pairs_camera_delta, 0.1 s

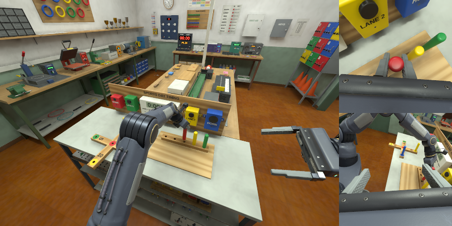R 291 107 369, -88 11 45, 20 -79 58, 110. L 111 86 833, 50 45 74, 56 49 -67, 24. Base. Camera 733, 0 -81 -59

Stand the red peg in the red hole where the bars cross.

R: position x=+0 y=+0 z=-1 rotation rx=+0.1 ry=+0.0 rz=+0.0 | L: position x=-30 y=-26 z=-13 rotation rx=+0.0 ry=-2.1 rz=-1.4 grip=-24 | base forward=+0 left=+0 turn_left=+0.0
